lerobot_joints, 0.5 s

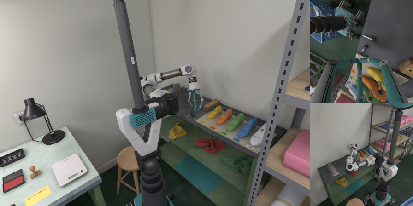R joints 95 -3 71 135 53 93 133, 152 -487 58, -45 16 -88, -4 -99 -16, 7, tips 0 -16 200, 6 -5 197, -3 -5 196. Torso joints 237. Base. Camera -764 304 813, 78 -39 -49, -49 -87 -9
{"j1.pos": 95.2, "j2.pos": -3.1, "j3.pos": 70.5, "j4.pos": 134.8, "j5.pos": 52.5, "j6.pos": 93.0, "j7.pos": 132.9, "grip.pos": 4, "thumb_x.pos": 0.0, "thumb_y.pos": -15.7, "thumb_z.pos": 199.7, "index_x.pos": 5.9, "index_y.pos": -5.4, "index_z.pos": 197.2, "middle_x.pos": -3.0, "middle_y.pos": -5.4, "middle_z.pos": 196.1, "t1.pos": 237.1, "forward.pos": 0.0, "left.pos": 0.0, "turn_left.pos": 0.0}

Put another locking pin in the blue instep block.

{"j1.pos": 91.6, "j2.pos": -5.8, "j3.pos": 72.4, "j4.pos": 135.3, "j5.pos": 57.2, "j6.pos": 95.7, "j7.pos": 143.4, "grip.pos": 5, "thumb_x.pos": 0.0, "thumb_y.pos": -15.1, "thumb_z.pos": 199.5, "index_x.pos": -2.6, "index_y.pos": -8.9, "index_z.pos": 193.5, "middle_x.pos": 3.8, "middle_y.pos": -6.0, "middle_z.pos": 193.7, "t1.pos": 236.2, "forward.pos": 0.0, "left.pos": -0.1, "turn_left.pos": 0.0}
